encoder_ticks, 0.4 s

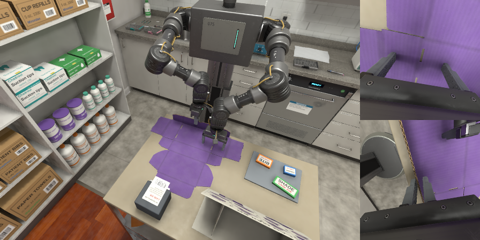R joints 84 0 -117 106 -66 -16 -72, 390 -29 68, 5 0 -100, 100 -6 5, 15. L joints 81 8 -124 87 -55 -7 -15, 482 100 15, 1 0 -100, -8 -100 0, 105. Torso joints 903. Base. Camera 1163 140 895, -65 -23 -72, -34 94 1
2998,2043,715,3251,1295,1863,1231,15,2974,2138,642,3037,1425,1966,1875,105,903,0,0,2048

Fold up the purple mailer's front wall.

2971,2034,698,3248,1302,1833,1238,14,2962,2132,635,3021,1432,1969,1859,105,902,0,0,2048
